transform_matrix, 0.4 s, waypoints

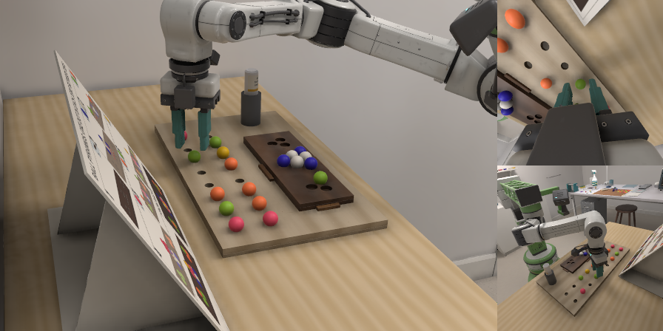R 942 56 60, -1 0 -100, 96 -29 -1, 35. Camera 954 1120 532, -10 -89 -44, -99 10 1
matrix: 0.290 0.957 -0.005 0.942 0.957 -0.290 0.002 0.056 0.000 -0.006 -1.000 0.060; gripper: 0.035

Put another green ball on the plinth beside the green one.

matrix: 0.291 0.957 -0.002 0.941 0.957 -0.291 0.001 0.057 0.000 -0.002 -1.000 0.040
